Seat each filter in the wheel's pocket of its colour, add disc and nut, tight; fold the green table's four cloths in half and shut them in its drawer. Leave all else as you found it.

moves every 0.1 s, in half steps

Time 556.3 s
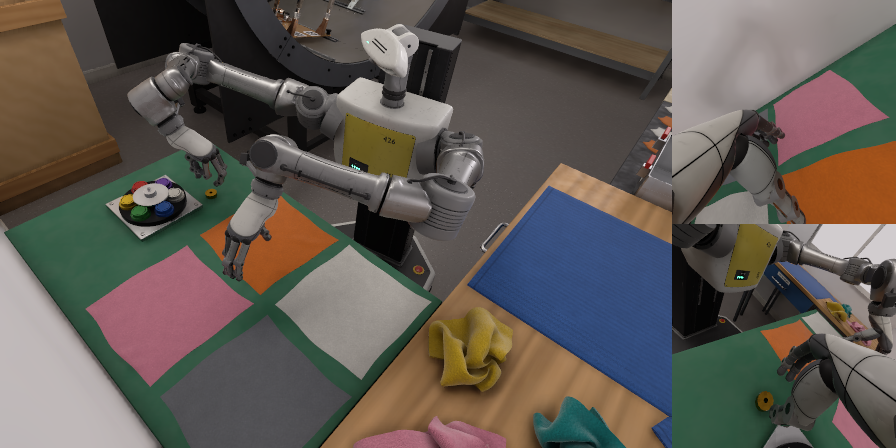C546 R424678463500600500593500464044t514521634i526581635m507581635r489544571e402641554 L461674396500600500550500586104t509510633i525388635m507387635r489387631e557627389

R503528500
R501524501501500501500
R503520503t500499500i500501500
R504514501
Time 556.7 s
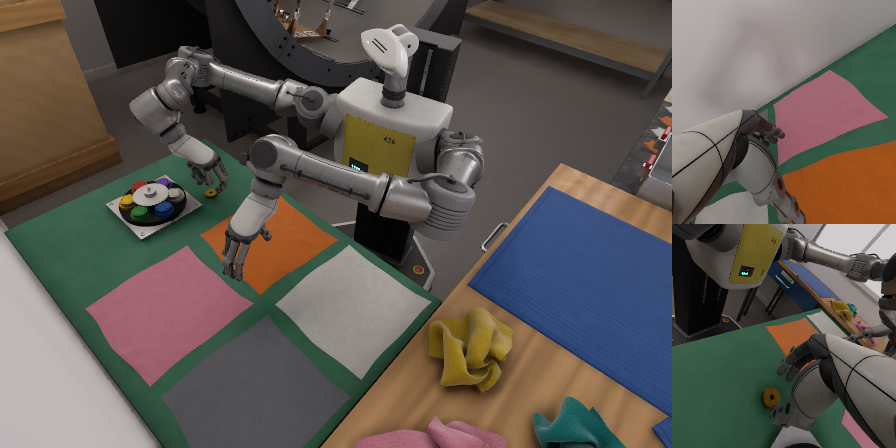C546 R424683463500600500594500465044t514520634i526581635m507581635r489544571e401643554 L461674396500600500550500586104t509510633i525388635m507387635r489387631e557627389

R503512500
R503508500
R501504501
hold
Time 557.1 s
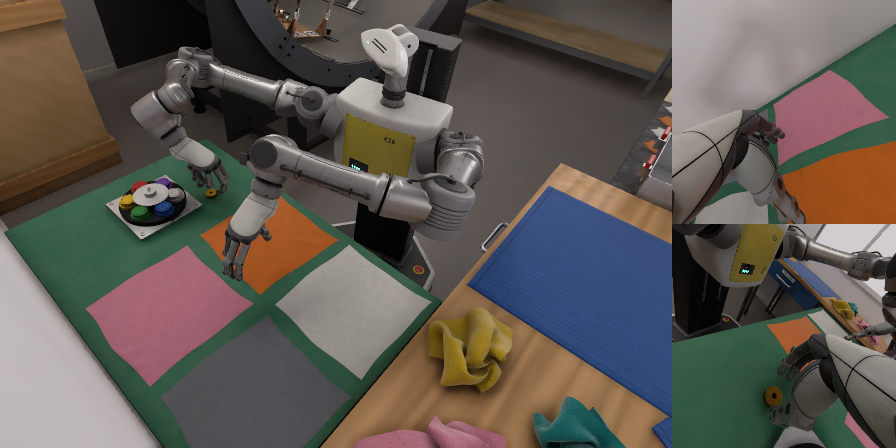C546 R424685463500600500594500465045t514520634i526582635m507581635r489544571e401644554 L461674396500600500550500586104t509510633i525388635m507387635r489387631e557627389

hold
R503498500
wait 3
R501502501
R501506501
R504510501
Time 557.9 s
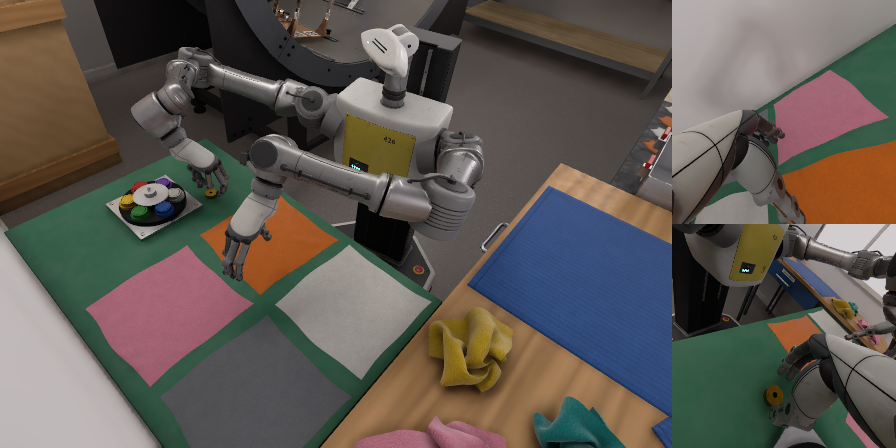C546 R424686463500600500594500465045t514520634i526582635m507581635r489544571e401644554 L461674396500600500550500586104t509510633i525388635m507387635r489387631e557627389

R504514501
R501518501
R501518501
R503512500
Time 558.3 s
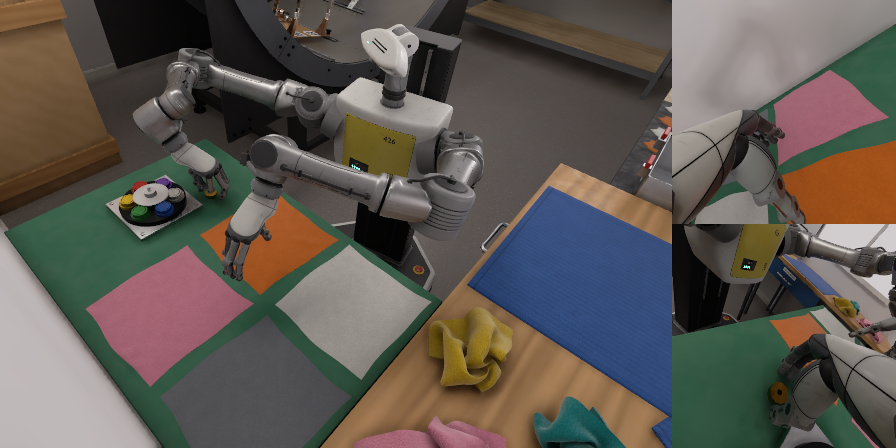C546 R424689463500600501594500465045t514520634i526582635m507581635r489544571e401645554 L461674396500600500550500586104t509510633i525388635m507387635r489387631e557627389

R503508500
hold
hold
hold
Rt500503500i499497500m500497500
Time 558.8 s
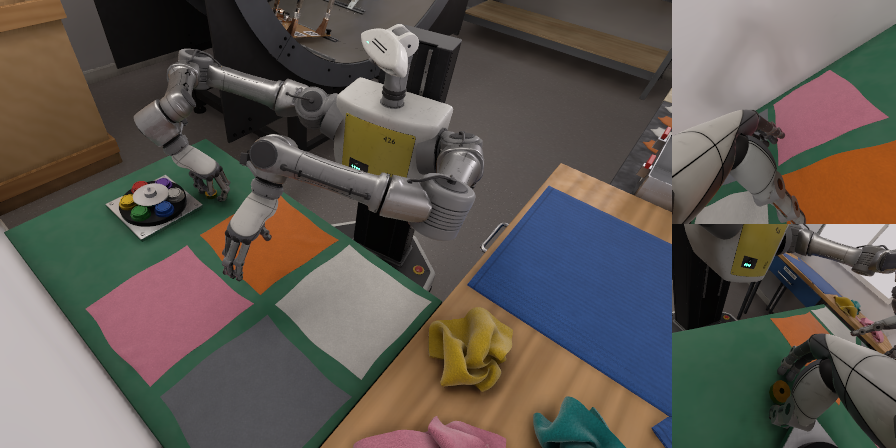C546 R424691463500600500594500465045t514520634i526582635m507581635r489544571e401646555 L461674396500600500550500586104t509510633i525388635m507387635r489387631e557627389

Rt501505500i499496500m500495500
Ri500496500m500495500
Rt501504500i500496500m500495500
Rt501503500i500496500m500495500
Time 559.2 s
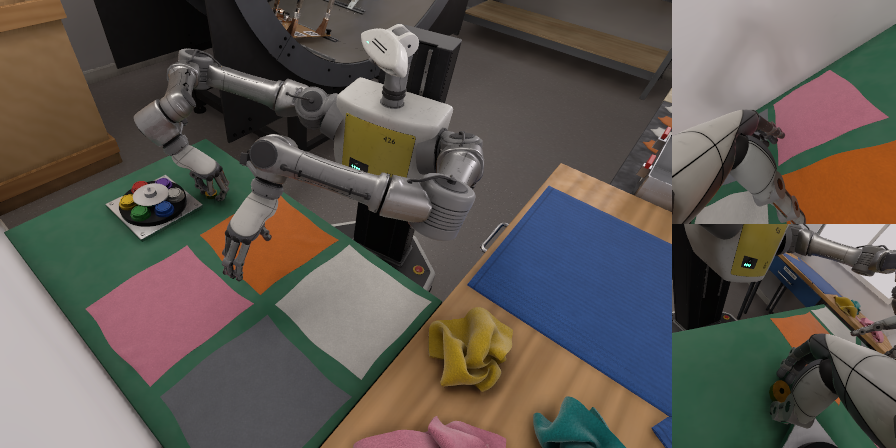C546 R424691463500600500594500465034t514525634i526576635m507575635r489544571e401645555 L461674396500600500550500586104t509510633i525388635m507387635r489387631e557627389

Rt500503500i500496500m500495500
Rt500498500i500496500m500495500
Ri500496500m500495500
Ri500496500m500495500
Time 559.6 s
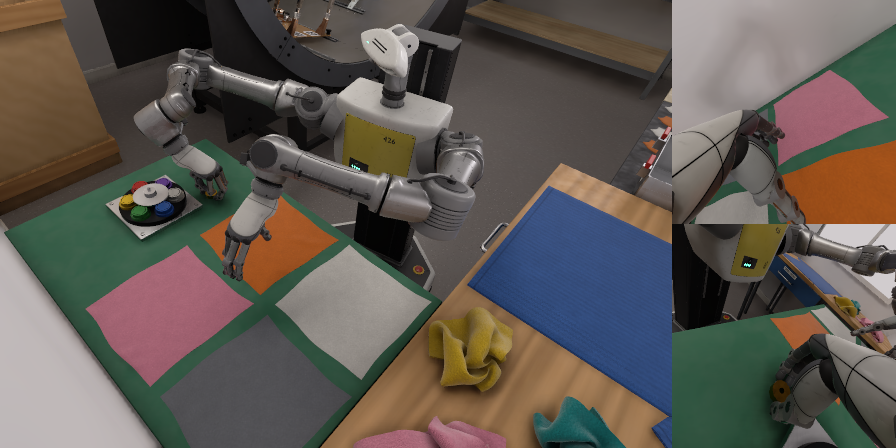C546 R424691463500600500594500465030t514524634i525571635m507569636r489544571e401645555 L461674396500600500550500586104t509510633i525388635m507387635r489387631e557627389

Ri500496500m500501500
Ri500496500m500502500
Ri500496500
Ri500498500
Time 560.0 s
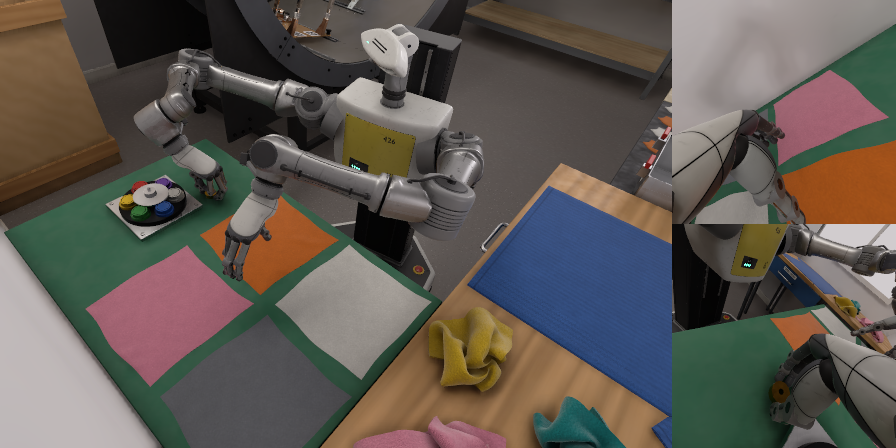C546 R424691463500600500594500465029t514523634i526567635m507570636r489544571e401645555 L461674396500600500550500586104t509510633i525388635m507387635r489387631e557627389

Rt501507499m500496499
Rt501511498i499497499m500495498r500500497
Rt501510499
Rt500510498i499494498m500495498r500500497
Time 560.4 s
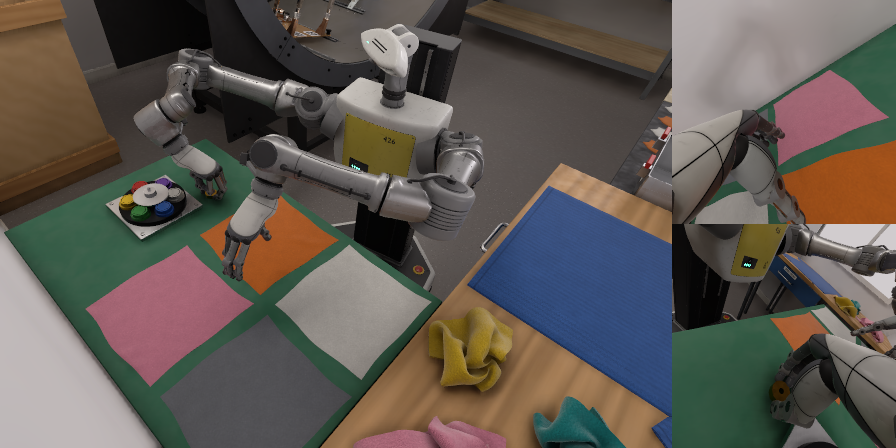C546 R424691463500600500594500465025t515526634i525567635m507568635r489544568e401645555 L461674396500600500550500586104t509510633i525388635m507387635r489387631e557627389

Rt501511498i499493498r500500497
Rt501514497i499492498m500494498r500500497
Rt501513497r500500497
Rt501514497m499494498r500501497
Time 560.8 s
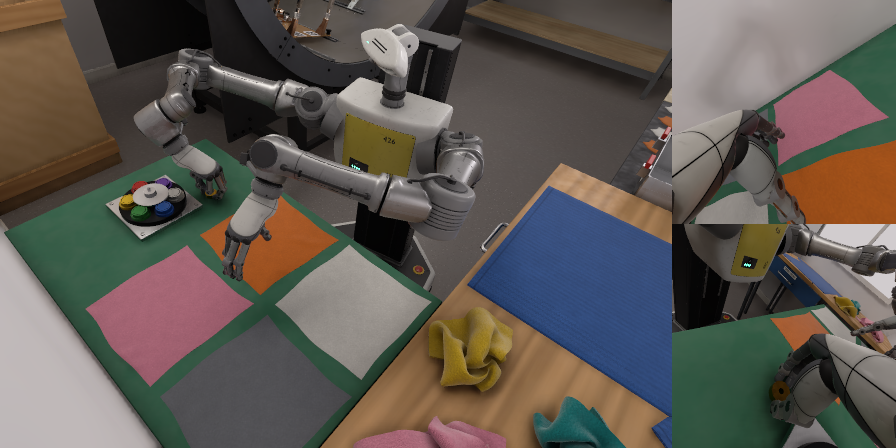C546 R424691463500600500594500465024t515526634i526567635m507567635r489544565e401645555 L461674396500600500550500586104t509510633i525388635m507387635r489387631e557627389

R501494501t501514497r500501497
R501488501t501514497r500501497
R503476500t500514497
R503462500500498500500t500514497r500501498
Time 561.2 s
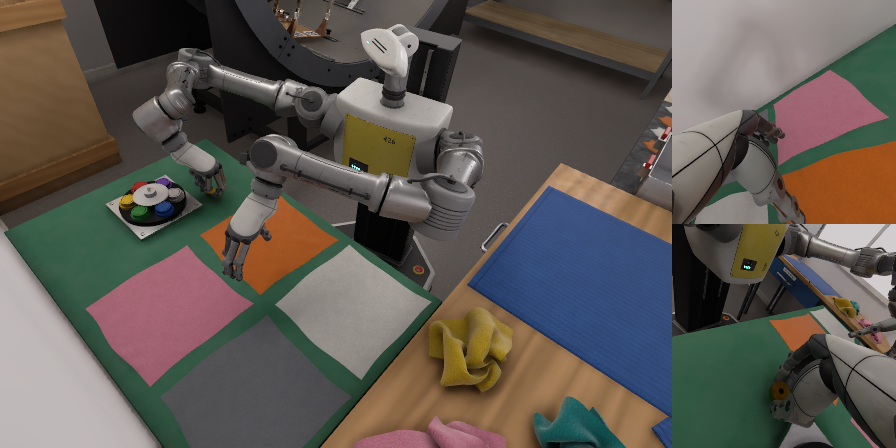C546 R424688463500600500594500465024t515526634i526567635m506567635r489545561e401645554 L461674396500600500550500586104t509510633i525388635m507387635r489387631e557627389

R503448500t500514497
R501438501500496500500t500516496i499491497m500493498r500501499e500484486
R496432499t501518496i498490497
R484432493500496500500t501520495m500491497
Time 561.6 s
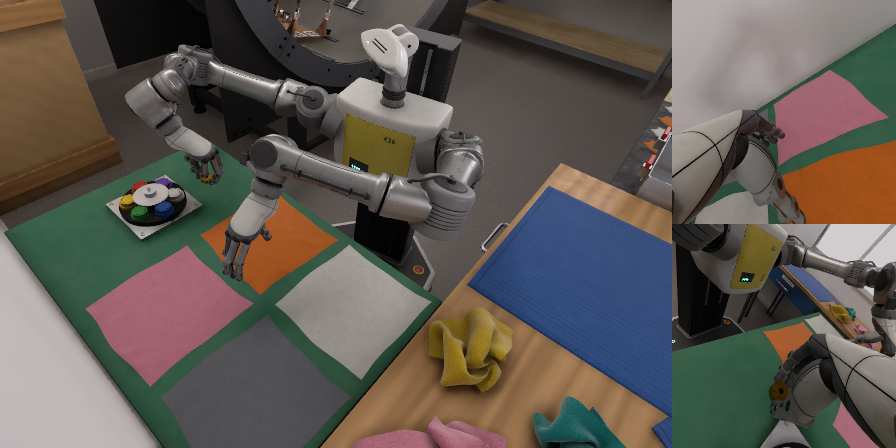C546 R423677463500600500595500467024t515527634i526566635m506567635r489546560e401642553 L461674396500600500550500586104t509510633i525388635m507387635r489387631e557627389

R469448487t501520495i498490496
R453468480500498500500t500519495i498489496m500491496
R441484477500498500500t500519495
R437494476501496501500t500520495
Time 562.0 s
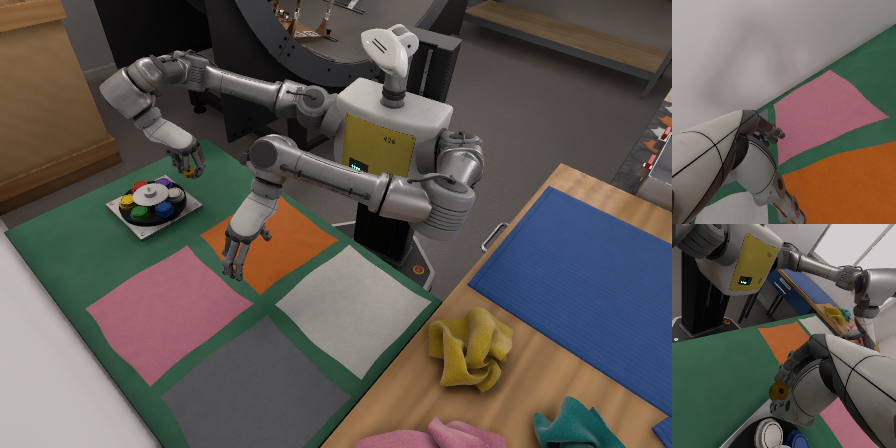C546 R414669459501600500595499469023t515527634i525566635m507567635r489546560e399643546 L461674396500600500550500586104t509510633i525388635m507387635r489387631e557627389

R437498476501496501500t500520495
R439498475t500520495
R436498475500498503500t500520495i499490497
R436500475500496503500t500520495
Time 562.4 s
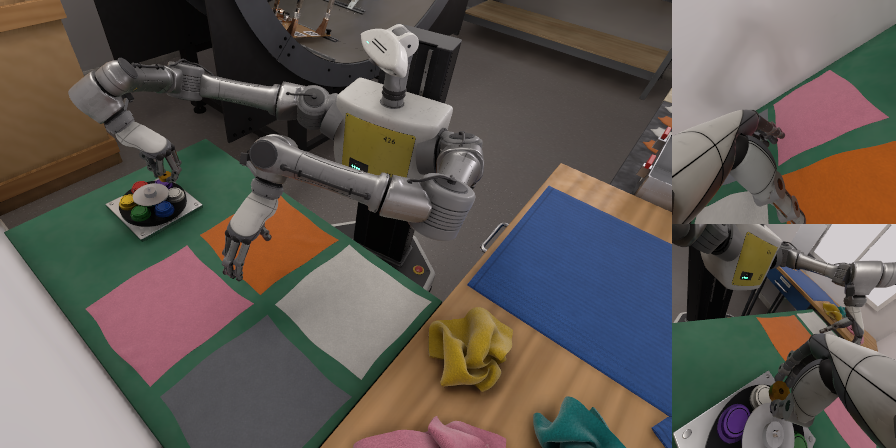C546 R400669454501600500596499471023t515527634i525566635m507566635r489546560e398646536 L461674396500600500550500586104t509510633i525388635m507387635r489387631e557627389

R444502477t500520495
R454506481500498503500t500520495
R469510487500498503500t500520495
R486512495t500520495e501502484
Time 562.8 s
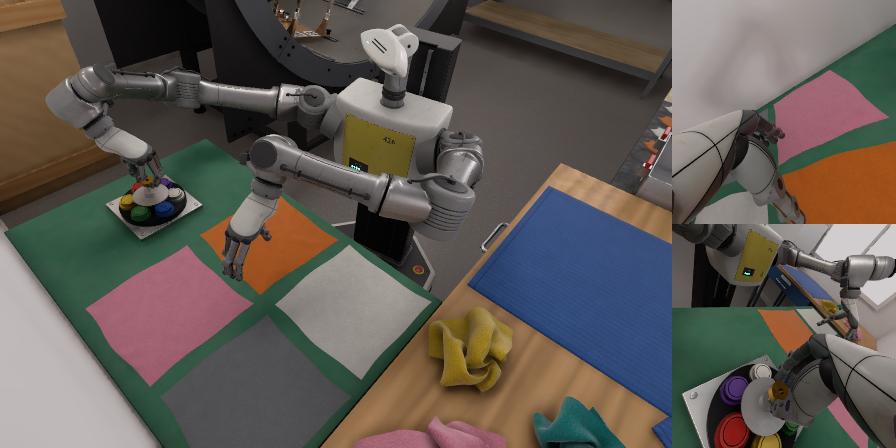C546 R390671450501600500596499473023t515527634i526566635m507567635r489546560e398648527 L461674396500600500550500586104t509510633i525388635m507387635r489387631e557627389

R497512500t500520495
Rt500520495
Rt500520495
Rt500520495
Rt500520495
Rt499520495
Rt499520495
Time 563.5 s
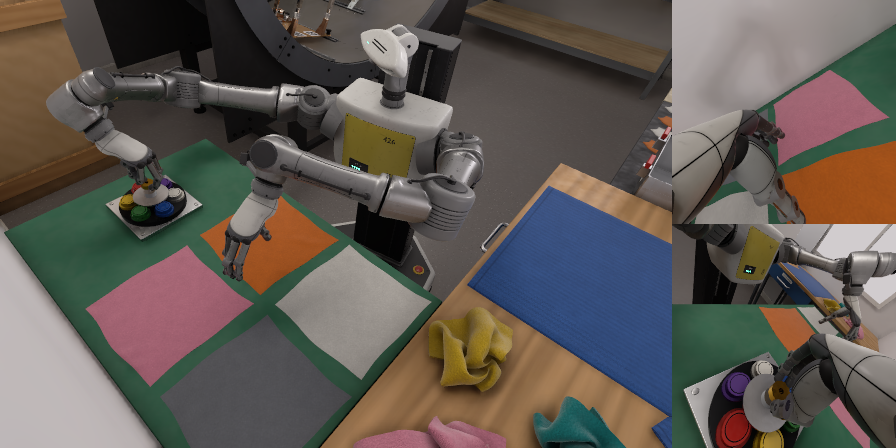C546 R389672450500600500596500473023t515527634i526566635m507567635r489546560e398648527 L461674396500600500550500586104t509510633i525388635m507387635r489387631e557627389

Rt499520495
Rt499520495
R503498500t499520495
Rt499520495
R503500500t499520495
R503500500t499520495
R503500500t499520495
R503500500t499520495
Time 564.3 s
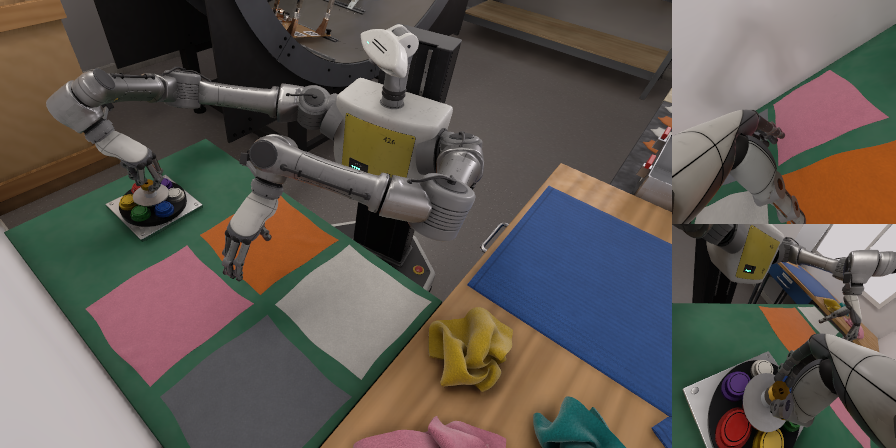C546 R389673450500600500596500473023t515527634i526566635m507567635r489546560e398648527 L461674396500600500550500586104t509510633i525388635m507387635r489387631e557627389

Rt499520495
R503502503t499520495
Rt499520495
R503500500t499520495
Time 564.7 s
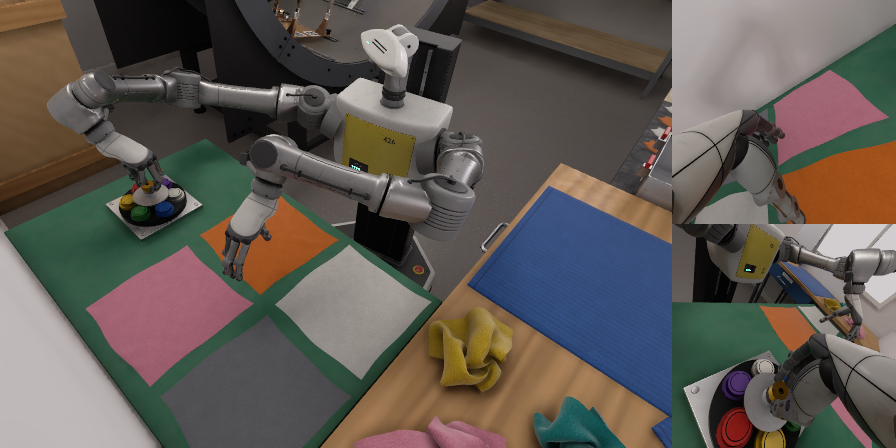C546 R389674450500600500596500473023t515527634i526566635m507567635r489546560e398649528 L461674396500600500550500586104t509510633i525388635m506387635r489387631e557627389

R503500500t499520495
Rt499520495
Rt499520495
Rt499520495
Rt499520495
Rt499520495
Rt499520495
Rt499520495
Rt499520495
R503498500t499520495
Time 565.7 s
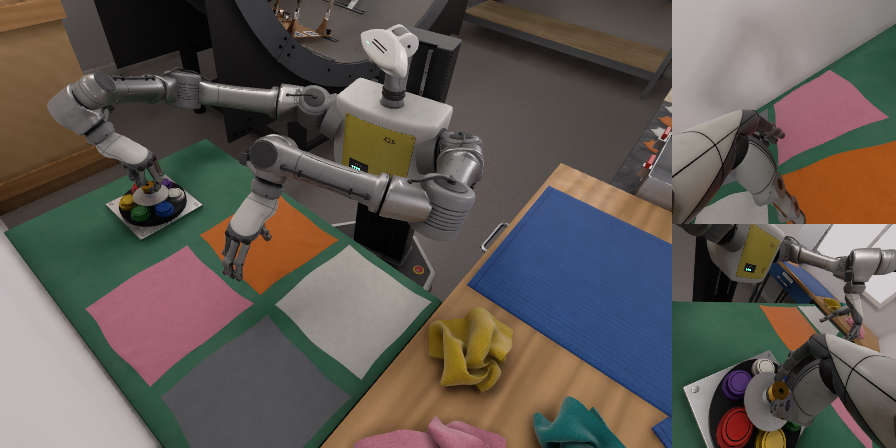C546 R389674450500600500596500473023t515527634i526566635m507567635r489546560e398649528 L461674396500600500550500586104t509510633i525388635m507387635r489387631e557627389

R503500500t499520495
Rt499520495
R504500501t499520495
Rt499520494m500492497
Rt499520494
Rt499520494
Rt499520494
Rt499520495
Rt499520495
Rt499520495
Rt499520494
R503498500500502500500t499521494
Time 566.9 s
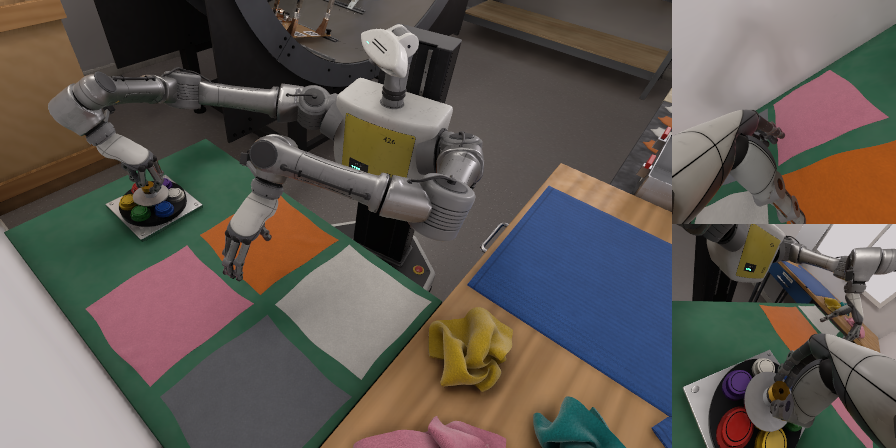C546 R389675450500600500596500473023t515526634i526566635m507566635r489546560e398649528 L461674396500600500550500586104t509510633i525388635m507387635r489387631e557627389

R503498500500506500500t499521494
R503498500500512500500t498520495
R503498500499516501500t498520495
R503498500499520501500t498520495
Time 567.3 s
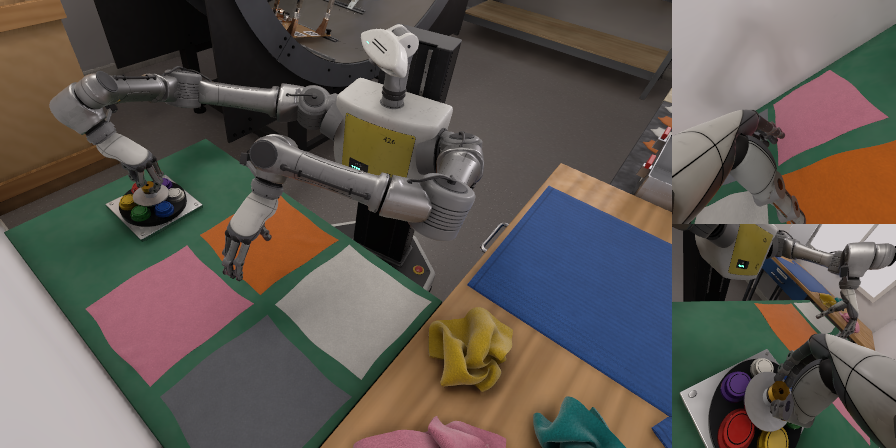C546 R389675450500600500594500466023t515526634i526566635m507566635r489546560e398649530 L461674396500600500550500586104t509510633i525388635m507387635r489387631e557627389

R501498501500524500500t499521495
R501498501500528500500t499521494
R503498500500532500500t499520494
R503498500500538500500t499520494
